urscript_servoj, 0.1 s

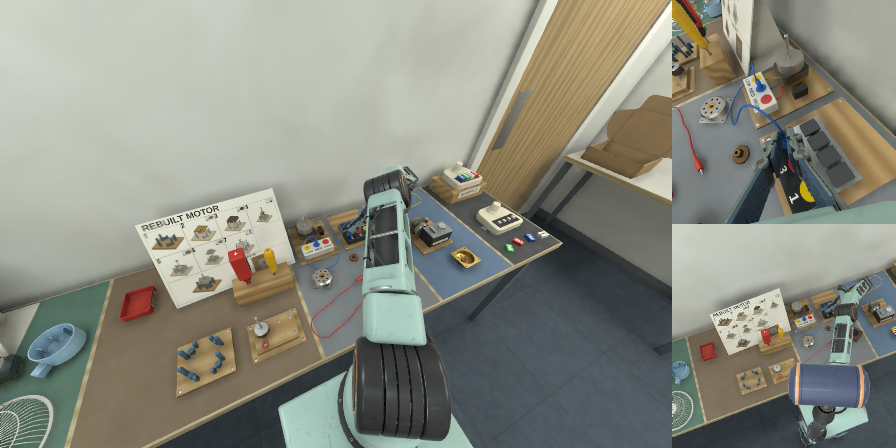R joints 28 79 -29 47 65 90 -138, 588 -245 74, 15 65 -75, 97 -23 0, 10. Torso joints 438. Base. Camera -6 101 758, 65 -30 -70, -41 -91 0
servoj([0.4931, 1.3777, -0.5139, 0.8257, 1.1284, 1.5648, -2.4053])
rq_move(236)
set_torso([0.438])
set_base([0.000, 0.000, 0.0000])

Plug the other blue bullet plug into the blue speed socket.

servoj([0.4949, 1.3924, -0.5117, 0.8133, 1.1271, 1.5580, -2.4016])
rq_move(255)
set_base([0.000, 0.000, 0.0001])
